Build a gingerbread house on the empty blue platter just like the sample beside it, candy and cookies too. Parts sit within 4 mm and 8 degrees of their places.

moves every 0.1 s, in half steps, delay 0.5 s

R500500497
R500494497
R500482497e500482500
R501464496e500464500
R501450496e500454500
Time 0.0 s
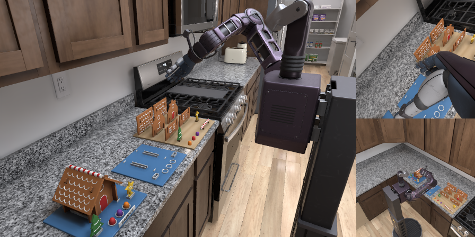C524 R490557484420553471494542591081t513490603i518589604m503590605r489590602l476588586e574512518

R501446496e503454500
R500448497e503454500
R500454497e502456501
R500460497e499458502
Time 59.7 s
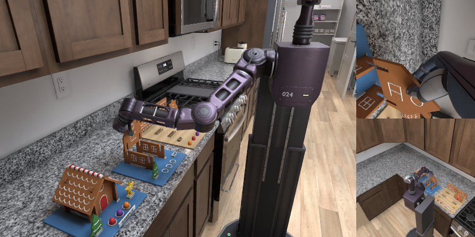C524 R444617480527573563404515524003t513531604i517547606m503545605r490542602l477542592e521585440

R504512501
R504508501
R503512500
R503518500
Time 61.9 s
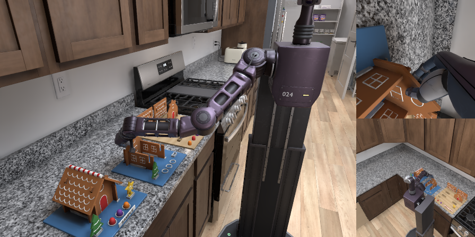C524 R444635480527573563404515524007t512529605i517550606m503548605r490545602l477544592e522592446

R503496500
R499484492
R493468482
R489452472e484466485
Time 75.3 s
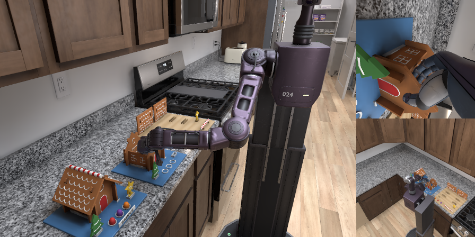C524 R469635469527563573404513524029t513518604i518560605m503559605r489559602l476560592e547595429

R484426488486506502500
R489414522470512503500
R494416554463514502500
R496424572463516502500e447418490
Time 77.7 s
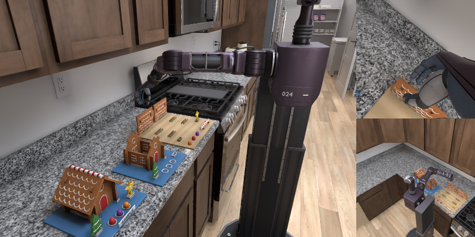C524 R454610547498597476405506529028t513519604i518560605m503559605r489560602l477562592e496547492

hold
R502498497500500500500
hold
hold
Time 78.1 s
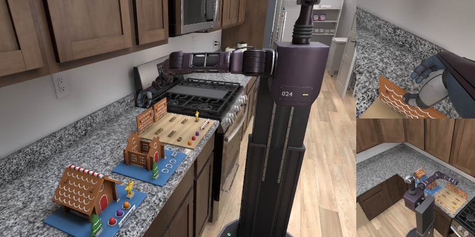C524 R452619558482590460405494530028t513519604i518560605m503559605r489560602l477562592e502553514

hold
R502498494
R502498491
R502498491
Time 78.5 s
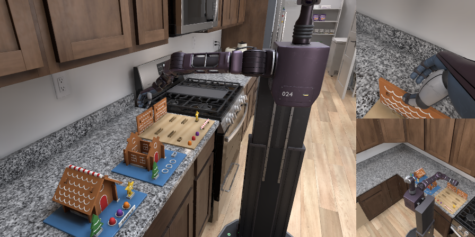C524 R451619558480588458405493531028t513519604i518560605m503559605r489560602l477562592e502553516

hold
hold
R496526492t500503500i500498500m500498500r500497500l500499500
R492552487t500505500i500495500m500496500r500495500l500496500
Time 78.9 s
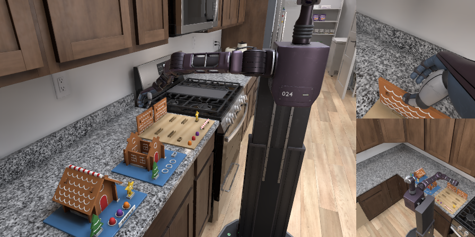C524 R451619558480588458405493531028t513519604i518560605m503559605r489560602l477562592e502553516

R492556487t500505500r500495500
R496542489t500505500i500495500m500496500r500495500l500495500
R499522492t500504500i500495500m500496500r500495500l500495500
R502506494t500504500i500495500m500496500r500495500l500494500
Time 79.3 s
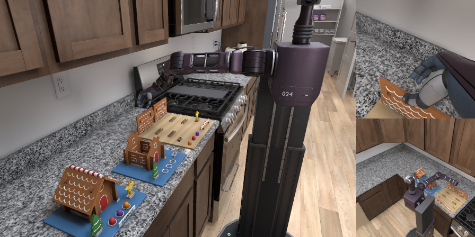C524 R451619557480588458405493531028t513519604i518560605m503559605r489560602l477562592e502553515

Rt500504500i500495500m500496500r500495500l500494500
Rt500504500i500495500m500496500r500495500l500494500
Rt500504500i500495500m500496500r500495500l500494500
Rt500505500i500494500m500496500r500494500l500494500
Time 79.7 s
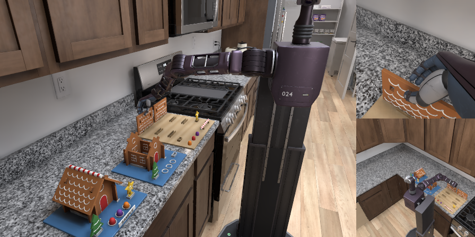C524 R449629556480588457405493531018t513524604i518555605m503555605r489554602l477558592e504557518

Rt499500500i500499500m500496501l500495499
Rm500496500
Rt500500499m500495500
R502496497t501509498i499494499m500500499r500497500l500497500
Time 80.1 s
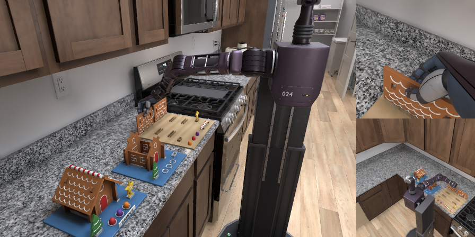C524 R449630555480588458405493531008t513528605i518549605m503550605r489548602l477550592e504557519

R502488497t501515495i499490497m500499498r500497500
R502476497t502519494i499489496m500498498
R502464497r501495498
R502458497t501517494
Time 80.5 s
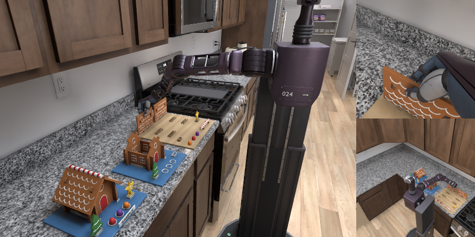C524 R449630555480588458405493531005t513528605i518547606m503545606r489543603l477544591e504557519

R502470497i499489496
R502486497
hold
hold
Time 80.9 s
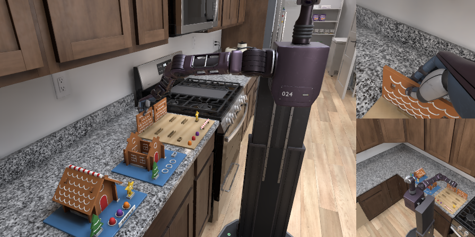C524 R449628555480588458405493531003t513530605i518545606m503545605r489542603l477541592e503556518

hold
R509482482498512493500
R515464466494526488500
R520448447495534484500
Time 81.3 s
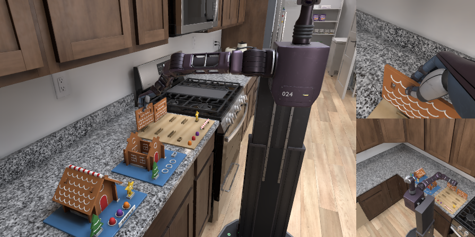C524 R449623555480588458405493531002t513531605i518546606m503545605r489541603l477541591e502554515

R523442437496534482500
R524440433499534482500e484474379
R524440433499534482500e494480382
R524440428497534480500
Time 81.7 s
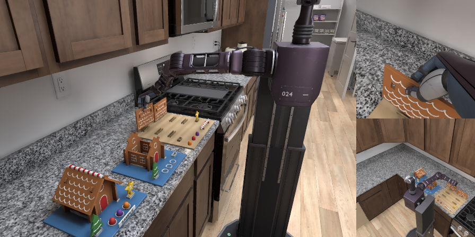C524 R450622555480588457406495533002t513531605i518546606m503545605r489541603l477541591e501553513

R522442424496534482500
R519444422496534482500
R519446419493534482500t499516494i499488495m500499499r501495497
R517450418492534484500
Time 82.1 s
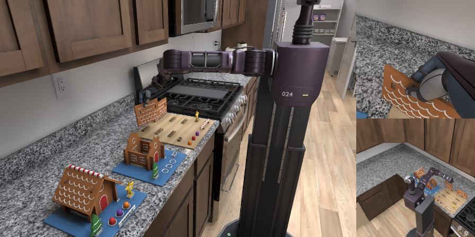C524 R454611544481589460417507555002t513531605i518546606m503545605r489541603l477541591e496546490

R516454416491536486500
R513460417491536488500
R509466416490536490500
R506474416488536493500
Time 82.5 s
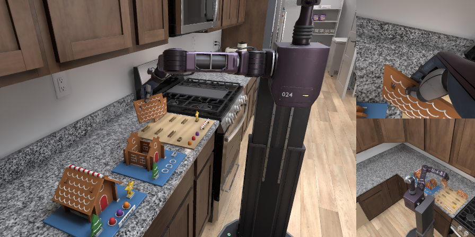C524 R458599529482591463434517573002t513531605i518546606m503545605r489541603l477541591e498541466

R503482417485536496500
R499494422483534499500
R496504426483534502500m500500501
R492514431481532505500
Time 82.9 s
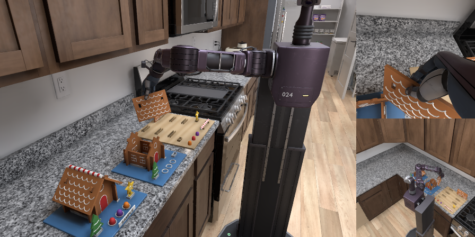C524 R461590512481590462456527586002t513530605i518546606m503545604r489541602l477541591e506536448

R488524436481532508500
R487536445482530511500
R485546454482530514500
R483558462481528515500
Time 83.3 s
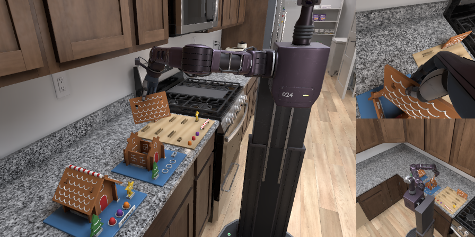C524 R461587495474587459480537591002t513530605i518546606m503545604r489541602l477541591e515534435

R483568472481528515500
R486580482481526515500
R491588496482526517500
R497584510486524512500
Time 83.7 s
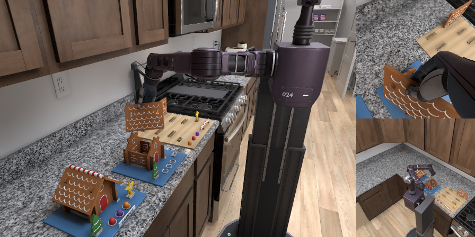C524 R458591482460580456498548588002t513530605i518546606m503545605r489541603l477541591e521537429

R505572519488520506500
R508544516493512502500
hold
hold
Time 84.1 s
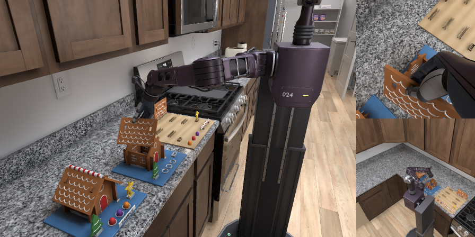C524 R453605475443568455509559580002t513530605i518546606m503545605r489541603l477541591e522544427

hold
hold
Rt498516494i499488495m501499499
hold
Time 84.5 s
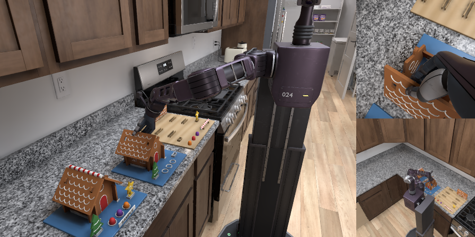C524 R453620478433561459515566573002t513530605i518546606m503545605r489541603l477541591e519552429

R503498502
hold
R503498502
hold
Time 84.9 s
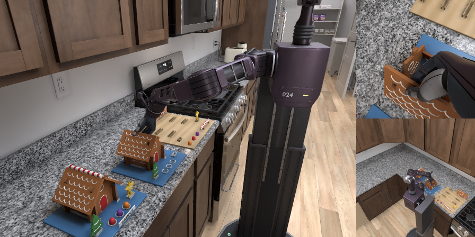C524 R453620478433561459516566573002t513530605i518546606m503545605r489541603l477541591e519552429

hold
R503500502496500502500
R504502505
R504504508496500502500
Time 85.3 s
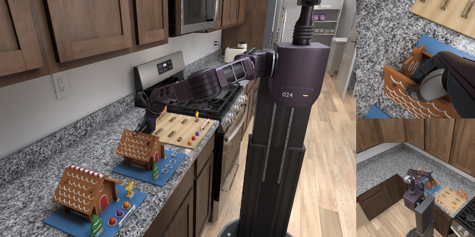C524 R453620478433561459516566573003t512530605i518545606m504545605r489541603l477541591e519552429

R504506508
R505506506
R505504506
R507504508t500516494m499500500r502494497
R508506509
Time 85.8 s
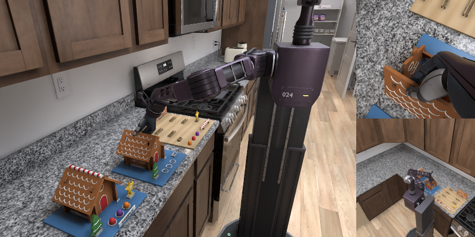C524 R453620478432560458515568572003t512530605i518545606m504545605r489541603l477541591e519552430

R507510510
R507510510m500497498r501496498
R506506509
hold
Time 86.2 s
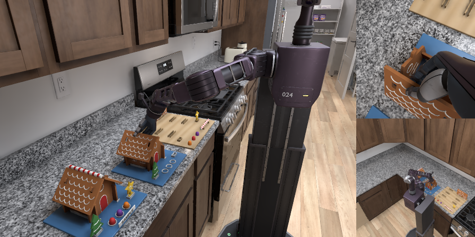C524 R453622480432559457515568571003t512530605i518545606m504545605r489541603l477541591e518554431

hold
Rr500499500
hold
R503496500
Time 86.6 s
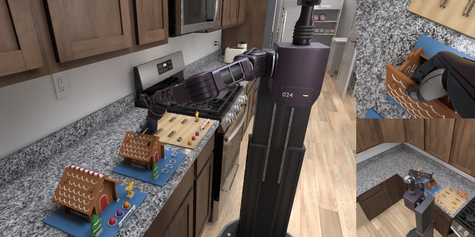C524 R454624481432559457515569571003t513529605i517545606m503544605r490539601l477541591e517555431

R500488493
R495482486
R495478484
R496482485
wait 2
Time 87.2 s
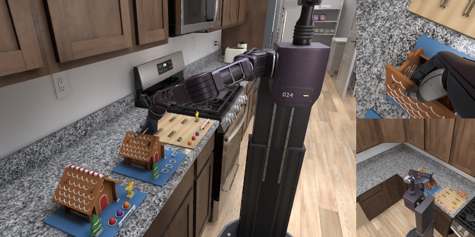C524 R454624481432559457515569571002t513528605i517544606m503542603r490538602l477541591e517556432

hold
R502502504493492502500
R504504505488488503500
R505502506490490503500
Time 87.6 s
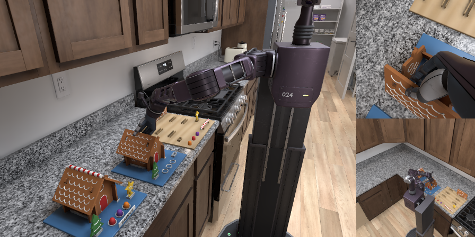C524 R453620479432560457515568571002t512529605i517544606m503543603r489540603l477541591e518552430

R505502506
hold
R505502504
R505504504
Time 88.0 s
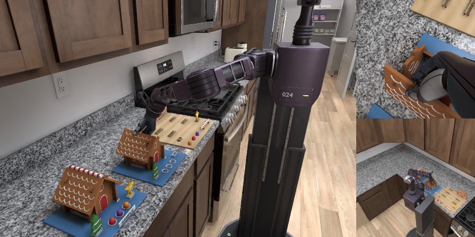C524 R453620478433559455513569571002t512529605i517544606m503543603r489540603l477541591e518553431

R505506506
R505506506
R507506508
R507508510
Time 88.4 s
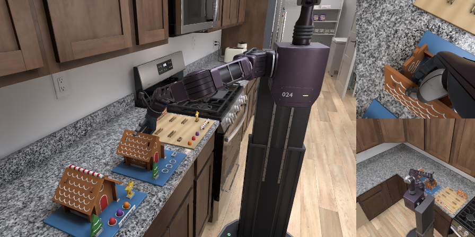C524 R453621479434556450509572568002t512529605i517544606m503543603r489540603l477541591e516554433

R509508512
R506506509i499491496
hold
hold
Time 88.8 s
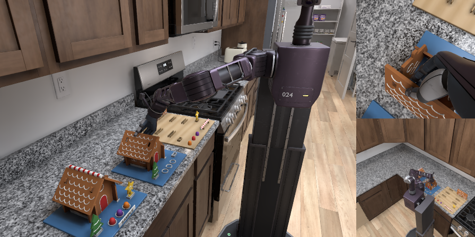C524 R454622480434556450510573568003t512529605i517544606m503543603r489540602l477541591e516555433

hold
Rt500509498i500495499r501498499
Rt501500500i501500500m500499500r500499500
Rt500498500i500502500m500502500r500502500l500502500
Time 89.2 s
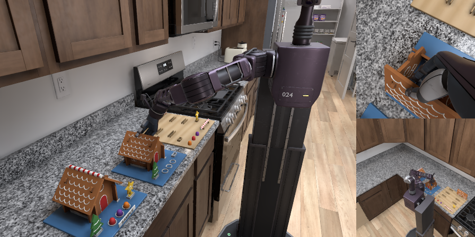C524 R455624482434556450510572568002t512529605i517544605m503543603r489540603l477541591e515556434

Rt500496499i500504499m500505500r500504500l500505500
Rt500491499i500514500m500512501r500515499l499513500
Rt500490499i500514500m500513501r500517500l499516501
Rt500494500m500510501r500512500
Rt500499500i500504500m500506501r500508500l500509500
Ri501501500l501505499
hold
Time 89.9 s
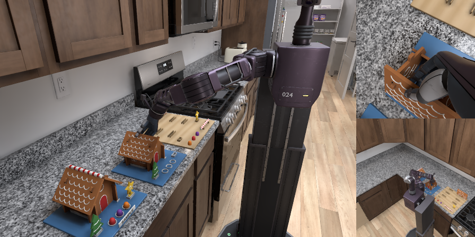C524 R455624482434556450510572568007t512526605i517546605m503545603r489542603l477543591e515556434

R508494503l501501500
R514482511
R523470523
R531458531
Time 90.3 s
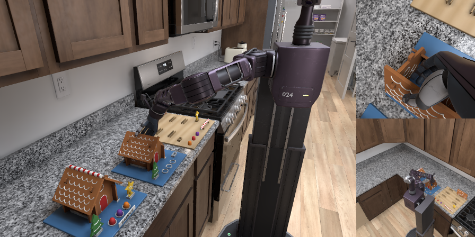C524 R455624482434556450510572568029t512518605i517560605m503558605r489558602l476559592e515556434

R536452535504494498500
R537446533513484492500
R536452532523476490500
R534466528526472489500
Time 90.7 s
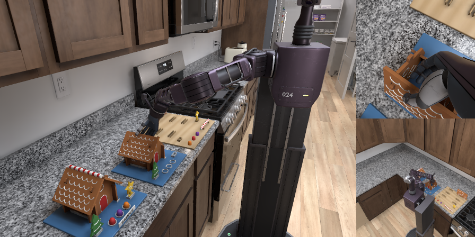C524 R456623483434556450510572568028t512519605i518560605m503559605r489560602l477562592e515556434

R531482526527470491500e492474507
R528492526527470491500e489464512
R525498527524470491500e492488507
R524502528526472489500
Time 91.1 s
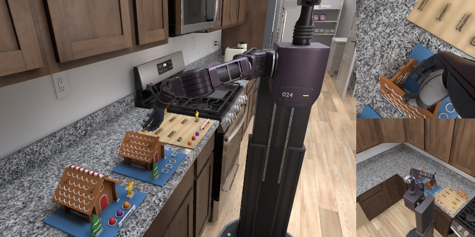C524 R462614490438559449508570571028t512519605i518560605m503559605r489560602l477562592e514552435

R521506526526472489500
R518506526526472489500
R515508529527472488500
R513510532527472488500
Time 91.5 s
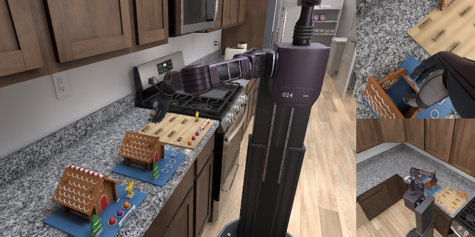C524 R469610495453573450496555584028t512519605i518560605m503559605r489560602l477562592e513549436

R510512530525474487500
R507514530526474485500
R506514532525474484500
R503514532525476484500
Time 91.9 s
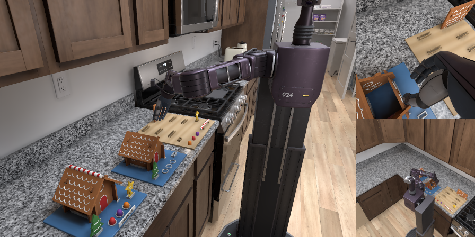C524 R473611501468584457482540590028t512519605i518560605m503559605r489560602l477562592e513554436

R501514536526476482500
R498516536526476482500
R495516536526476482500
R494516538527478481500
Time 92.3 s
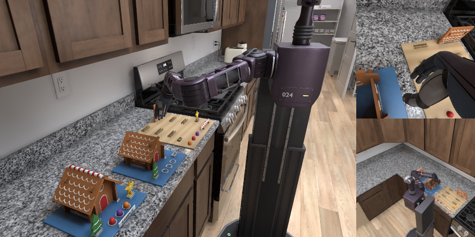C524 R476614508485594469467525591028t512519605i518560605m503559605r489560602l477562592e513562438

R494516538526478479500
R493516540526478479500
R490516540526478479500
R487516540526480479500
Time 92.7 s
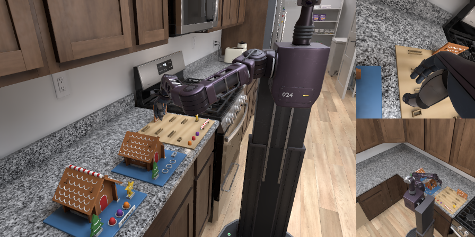C524 R476617516501599485454514588028t512519605i518560605m503559605r489560602l477562592e513569441

R486516542526480479500
R485518544527480478500
R485518544527482478500
R482516544527482478500e509546544
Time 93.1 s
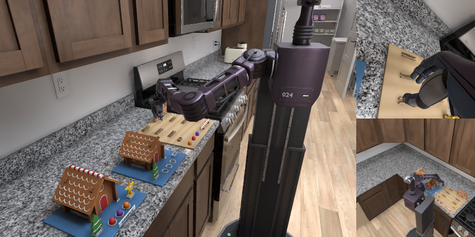C524 R474621525516599505442506581028t512519605i518560605m503559605r489560602l477562592e513577445

R481516545527482478500e510546550
R481518545527482478500
R481518545527482478500
R481518545525484477500
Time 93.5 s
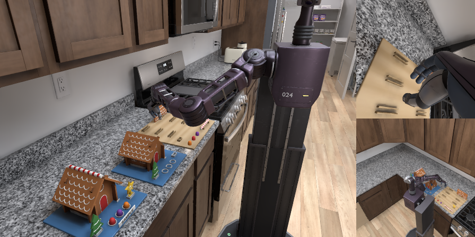C524 R472624534529592526431502572028t512519605i518560605m503559605r489560602l477562592e513584451

R481518548525484477500
R480518550527484478500
R480518550527482478500
R481518551525482477500
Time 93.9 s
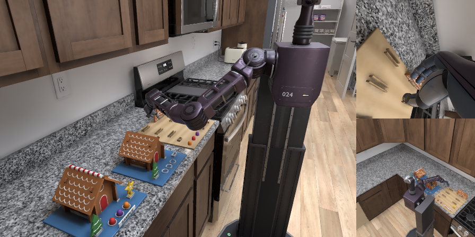C524 R467628544539579547422501563028t512519605i518560605m503559605r489560602l477562592e515593461

R483520552524482478500
R484522554526482479500
R491524551523482480500
R499524547522484481500
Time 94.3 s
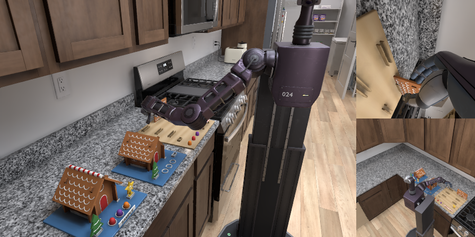C524 R463631555545561565416504554028t512519605i518560605m503559605r489560602l477562592e516599472

R504518531514488488500
R505508514506494495500
R504500501501498498500
hold
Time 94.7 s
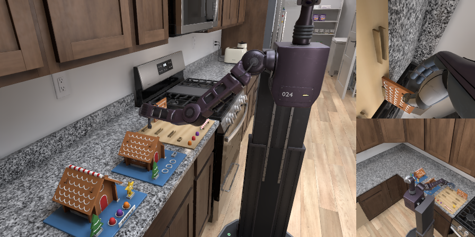C524 R459635566544541580411509544028t512519605i518560605m503559605r489560602l477562592e517602487

hold
hold
hold
R502496497
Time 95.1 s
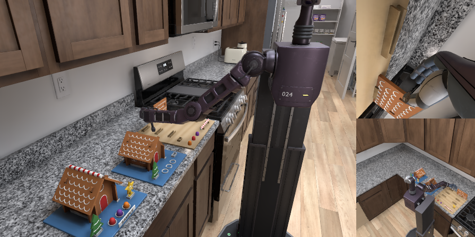C524 R458639574540528587408513538028t512519605i518560605m503559605r489560602l477562592e519602496

R504496495
hold
R502498497
hold
hold
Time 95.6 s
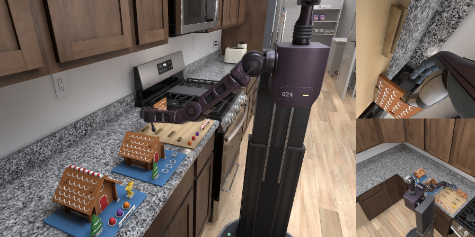C524 R459639574540527587408513538028t512519605i518560605m503559605r489560602l477562592e519603496

R511502521t500506500i500495500m500495500r500495500l500495500
R520506543
R521506546i500494500m500495500r500495500l500495500
R516504535t500504500i500494500m500495500r500494500l500495500
R512502517t500504500i500494500m500495500r500494500l500495500
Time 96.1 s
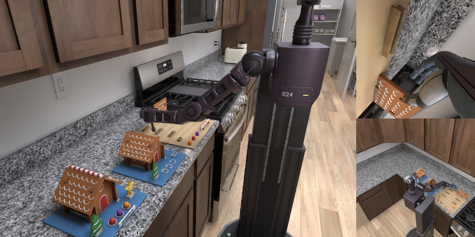C524 R459638574540527587408513538028t512519605i518560605m503559605r489560602l477562592e519603496

Rt500504500i500494500m500495500r500494500l500495500
R502498497t500505500i500494500m500494500r500494500l500495500
Rt500505500i500494500m500494500r500494500l500494500
Rt500505500i500494500m500494500r501494500l500494500
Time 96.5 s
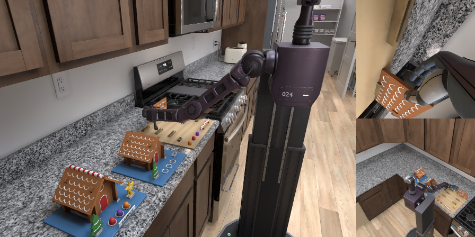C524 R461640581540528587408513538017t513524605i518554606m503554605r489555602l477556592e520602501

Rt500506498i499495498m500498499r501494500l500493500
Rt502520491i499489495m501496497
Rt504532482i498483491m501493495r501495498
Rt505535479i498480489m501492495r501494497
